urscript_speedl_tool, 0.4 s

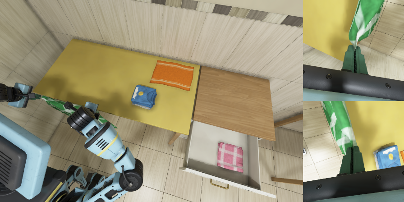R -309 663 251, -21 87 45, 33 -37 87, 2. L -639 664 343, -3 92 39, -29 37 -88, 2. Base. Camera 1787, 0 90 43, 100 1 0

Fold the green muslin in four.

speedl(in_tool([0.000, 0.000, 0.000, 0.00, 0.00, 0.00]), a=5) # right
rq_move(255) # right
speedl(in_tool([0.000, 0.000, 0.000, 0.00, 0.00, 0.00]), a=5) # left
rq_move(255) # left
set_base([0.000, 0.000, 0.000])
